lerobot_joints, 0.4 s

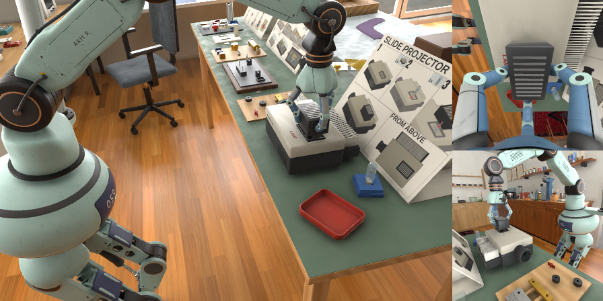R joints -5 41 67 -1 63 28, 607 52 148, 1 0 -100, 92 -39 0, 58, tips 0 -36 146, 34 21 146, -30 17 146. Torso joints 261. Base. Camera 375 -654 597, 0 80 -59, 100 -6 -7
{"j1.pos": -4.8, "j2.pos": 41.1, "j3.pos": 66.7, "j4.pos": -0.8, "j5.pos": 63.3, "j6.pos": 27.9, "grip.pos": 40, "thumb_x.pos": 0.0, "thumb_y.pos": -35.7, "thumb_z.pos": 146.3, "index_x.pos": 34.2, "index_y.pos": 20.7, "index_z.pos": 146.3, "middle_x.pos": -29.9, "middle_y.pos": 17.3, "middle_z.pos": 146.1, "t1.pos": 261.3, "forward.pos": 0.0, "left.pos": 0.0, "turn_left.pos": 0.0}

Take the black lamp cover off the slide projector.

{"j1.pos": -8.0, "j2.pos": 39.3, "j3.pos": 63.7, "j4.pos": -1.2, "j5.pos": 68.6, "j6.pos": 31.1, "grip.pos": 30, "thumb_x.pos": 0.0, "thumb_y.pos": -14.9, "thumb_z.pos": 139.6, "index_x.pos": 8.5, "index_y.pos": 4.6, "index_z.pos": 136.4, "middle_x.pos": -5.1, "middle_y.pos": 3.0, "middle_z.pos": 135.4, "t1.pos": 261.3, "forward.pos": -0.2, "left.pos": 0.0, "turn_left.pos": 0.0}
